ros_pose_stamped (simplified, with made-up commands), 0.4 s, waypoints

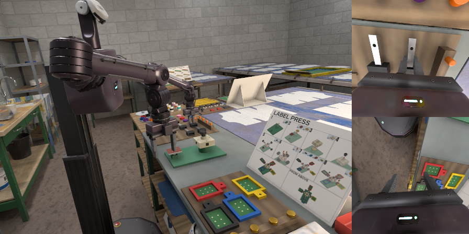R 353 -289 211, 0 0 -100, 82 57 0, 70. L 497 540 22, 1 0 -100, 94 33 1, 15. Base. Camera 429 -1051 575, -3 96 -29, 100 0 -9
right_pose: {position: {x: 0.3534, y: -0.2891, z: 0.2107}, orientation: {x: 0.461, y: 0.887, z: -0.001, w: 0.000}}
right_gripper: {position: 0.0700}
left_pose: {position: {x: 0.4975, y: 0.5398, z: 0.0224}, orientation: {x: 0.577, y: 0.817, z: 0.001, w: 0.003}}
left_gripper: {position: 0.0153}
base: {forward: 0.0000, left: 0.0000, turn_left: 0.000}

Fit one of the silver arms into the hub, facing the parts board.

right_pose: {position: {x: 0.3533, y: -0.2890, z: 0.2109}, orientation: {x: 0.461, y: 0.887, z: -0.001, w: 0.000}}
left_pose: {position: {x: 0.4985, y: 0.5069, z: 0.0602}, orientation: {x: 0.690, y: 0.723, z: 0.002, w: 0.002}}
left_gripper: {position: 0.0073}
